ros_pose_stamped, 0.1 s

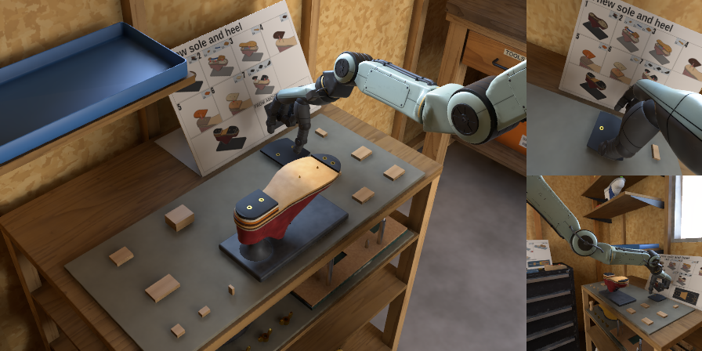R 760 -153 870, 8 28 -96, 96 -27 0, 51, tips 19 8 149, 19 104 150, 8 52 89, -13 48 80. Camera 98 874 1808, 43 -62 -66, -82 -58 1
pose: {position: {x: 0.7598, y: -0.1530, z: 0.8697}, orientation: {x: -0.789, y: -0.597, z: -0.116, w: 0.088}}
gripper: {position: 0.0511}
thumb: {thumb_x: 0.0192, thumb_y: 0.0079, thumb_z: 0.1488}
index: {index_x: 0.0190, index_y: 0.1040, index_z: 0.1501}
middle: {middle_x: 0.0082, middle_y: 0.0520, middle_z: 0.0891}
ring: {ring_x: -0.0134, ring_y: 0.0484, ring_z: 0.0799}

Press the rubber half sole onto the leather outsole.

pose: {position: {x: 0.7597, y: -0.1530, z: 0.8551}, orientation: {x: -0.789, y: -0.596, z: -0.116, w: 0.088}}
gripper: {position: 0.0513}
thumb: {thumb_x: 0.0191, thumb_y: 0.0076, thumb_z: 0.1488}
index: {index_x: 0.0191, index_y: 0.1042, index_z: 0.1502}
middle: {middle_x: 0.0082, middle_y: 0.0523, middle_z: 0.0884}
ring: {ring_x: -0.0133, ring_y: 0.0486, ring_z: 0.0794}
